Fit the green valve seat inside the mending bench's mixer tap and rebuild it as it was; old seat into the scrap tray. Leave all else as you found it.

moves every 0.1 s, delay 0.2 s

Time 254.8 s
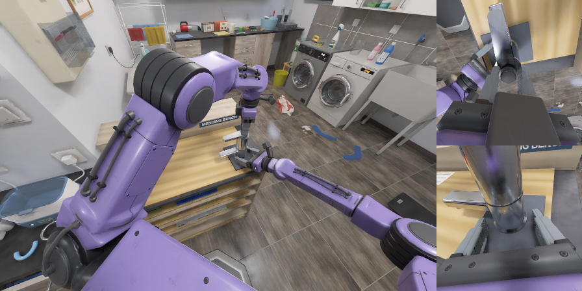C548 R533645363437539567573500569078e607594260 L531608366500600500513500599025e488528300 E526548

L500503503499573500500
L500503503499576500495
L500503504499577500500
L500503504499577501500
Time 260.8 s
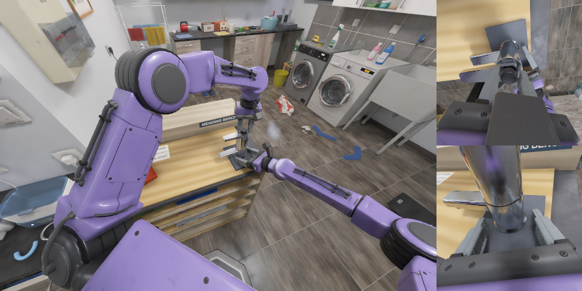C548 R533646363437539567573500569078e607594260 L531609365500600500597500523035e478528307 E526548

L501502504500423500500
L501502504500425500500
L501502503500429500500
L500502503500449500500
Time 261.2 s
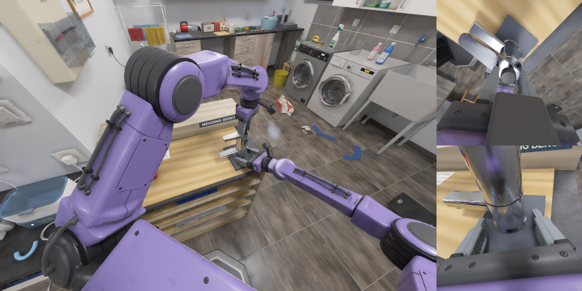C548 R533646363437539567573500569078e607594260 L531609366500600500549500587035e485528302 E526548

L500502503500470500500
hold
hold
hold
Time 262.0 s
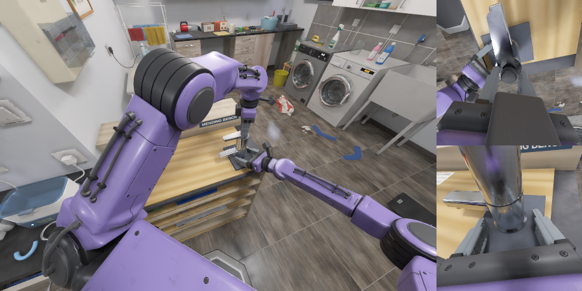C548 R533646363437539567573500569078e607594260 L531609366500600500514500599025e488528299 E526548

L501503503499572500500
L501503503499575500500
L501503503499577500500e478502518
L500503504499577500500
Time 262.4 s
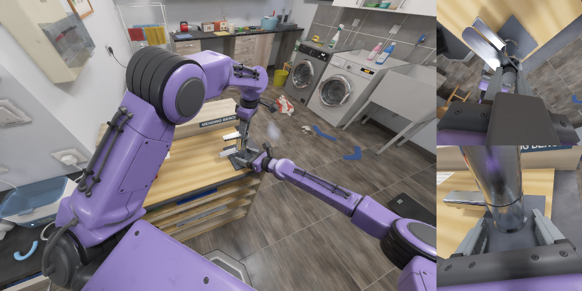C548 R533646363437539567573500569078e607594260 L531609365500600500578500563025e483528303 E526548

L500503504499577500500
L500503504499577501500
L500503504499577501500
L500503504499578501500
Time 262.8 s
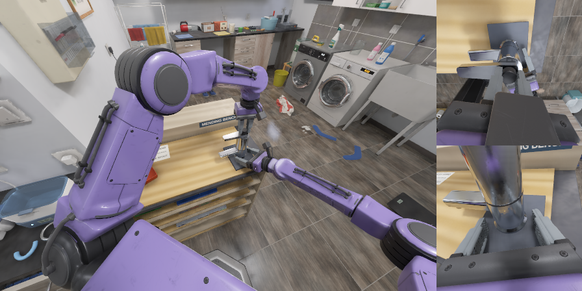C548 R533645363437539567573500569078e607594260 L531609365501600500600499495025e476528308 E526548

L500503504499578501500e480511519
L500503504499578500500
L500503504499577500500
L501503504499577500500
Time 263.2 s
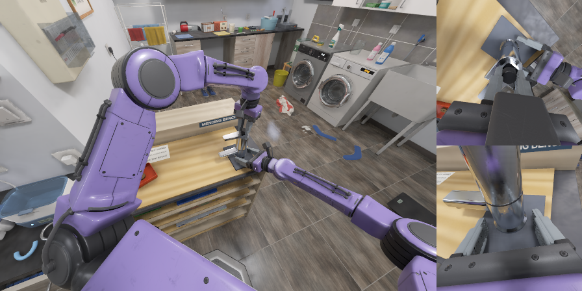C548 R533645363437539567573500569078e607594260 L531609365500600500563500422025e470531314 E526548

L501503504500577500500
L501503504500577500500e484516516
L501503504500577500500e484518516
L501504504500578500500
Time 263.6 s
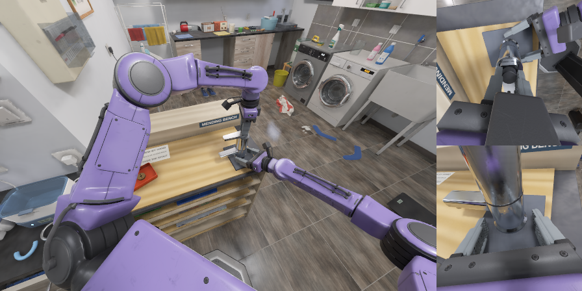C548 R533645363437539567573500569078e607594260 L531609365500600500475500403025e465536319 E526548

L501504504499578500500
L501504504499578499500
L501504504499577499500
L501504503499577499500e489520512
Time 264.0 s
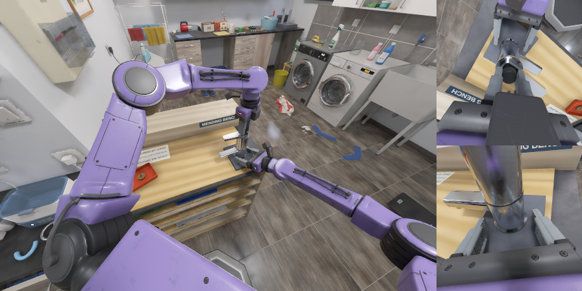C548 R533645363437539567573500569078e607594260 L531609366499600500411499454025e461541323 E526548

L501504503499575500500e490521511
L501502504500488500500e502497498
hold
L501502504500456500500
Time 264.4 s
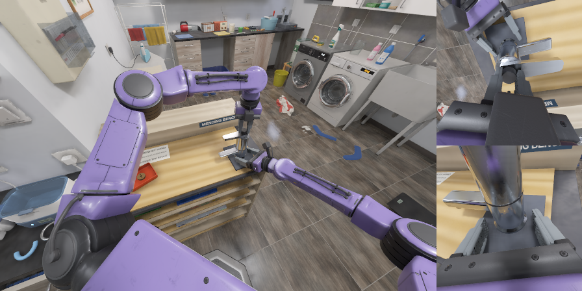C548 R533645363437539567573500569078e607594259 L531609366500600500400500502025e458546326 E526548

hold
hold
L501502504499507500492
L501502504499520500500
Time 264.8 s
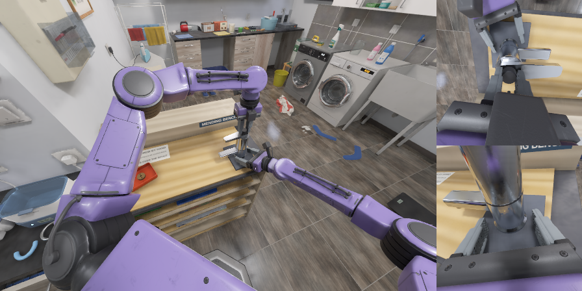C548 R533645363437539567573500569078e607594260 L531609366500600500403500474025e459543324 E526548

L501503503499529500500
L501502503500532500500
L501503503500529500500
L501503503499525500500
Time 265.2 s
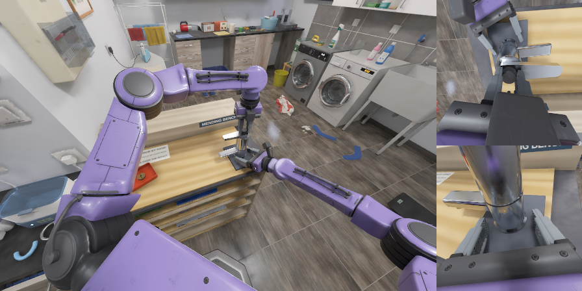C548 R533645363437539567573500569078e607594260 L531608366500600500400500496025e459544325 E526548

L501503503499517500500
hold
hold
hold
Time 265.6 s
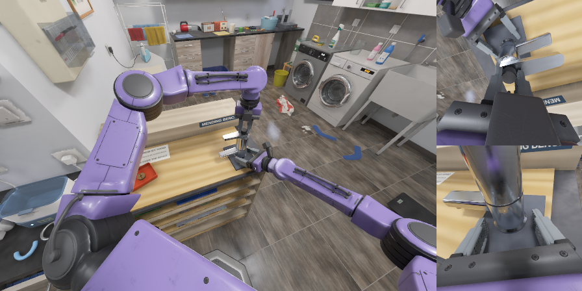C548 R533645363437539567573500569078e607594260 L531608366500600500401500516025e458546326 E526548

hold
R500513500 L501503503500503500519
R501508499 L501502503
R506502494 L500496503
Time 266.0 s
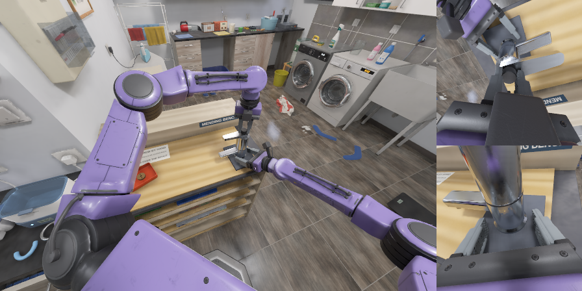C548 R533645363437539567573500569078e607594260 L531609366500600500401500517040e458546326 E526548

R512494488 L499487502
R523484477 L497473497
R531473467 L493461489e490483493
R537467460 L484457475e477478491
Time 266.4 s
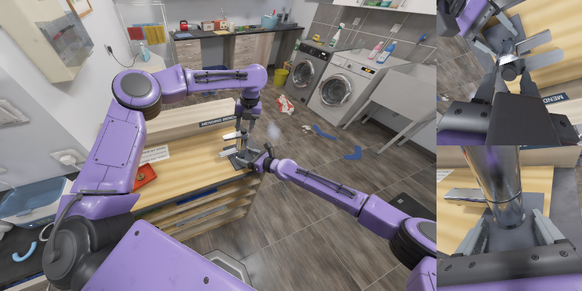C549 R535644358437542566573500569078e610588256 L530606365500600500402500519044e457544323 E526548

R536467459 L476461462e464476489
R529474467 L469473455e456478487
R521481476 L467484454499500501500e455483487
L472493462
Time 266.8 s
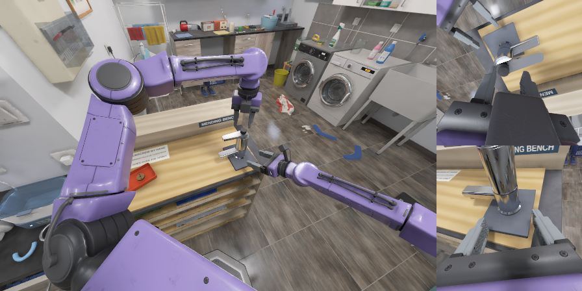C549 R547634346438542566573500569078e621579245 L523593354500600501402500519044e448537321 E526548

R506495494 L479498471
L488500483
hold
hold
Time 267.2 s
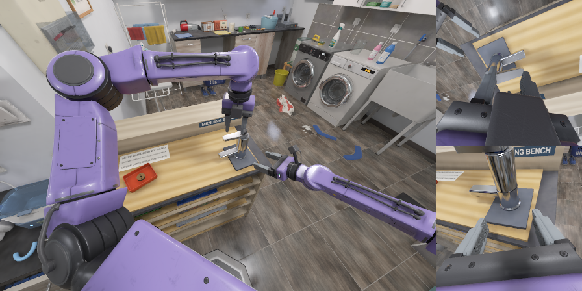C549 R549632344438542566573500569078e624577241 L517592345500600500402500519044e438534318 E526548

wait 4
L500499498
L499499497
L499498496
hold
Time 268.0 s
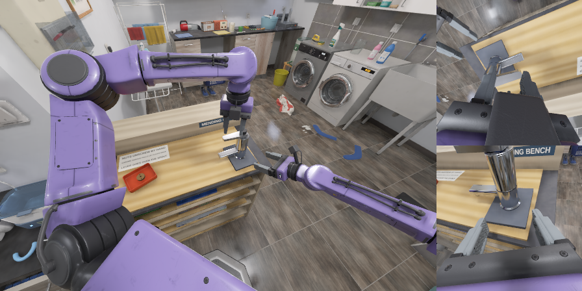C549 R549632344438542566573500569078e624577241 L516591344499600499402499519044e438534317 E526548

hold
hold
hold
hold
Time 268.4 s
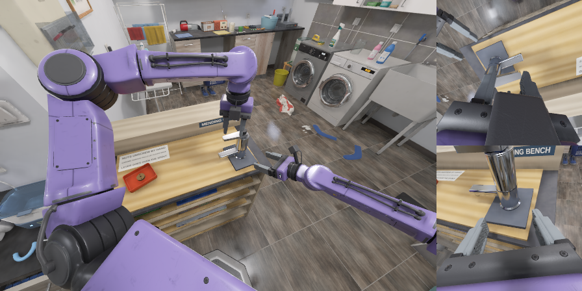C549 R549632344438542566572500569078e624577241 L516591344499600499402499519044e437534317 E526548

hold
hold
hold
hold
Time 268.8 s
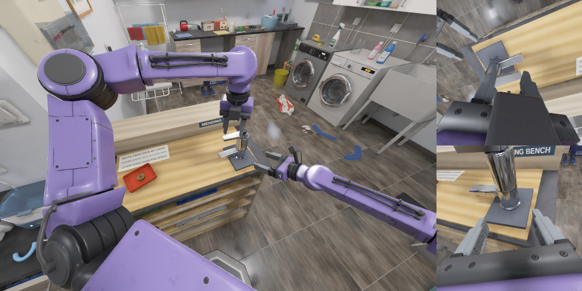C549 R549632344438542566572500569078e624577241 L516591344499600499402499519044e437534317 E526548

hold
hold
hold
hold
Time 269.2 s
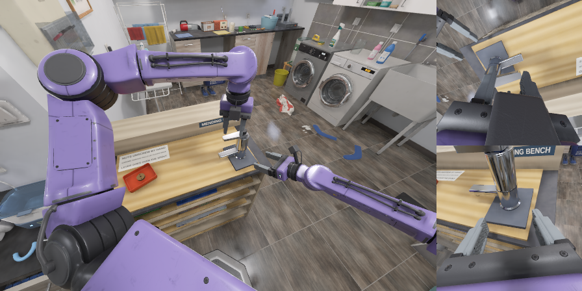C549 R549632344438542566572500569078e624577241 L516591344499600499402499519044e437534317 E526548

done
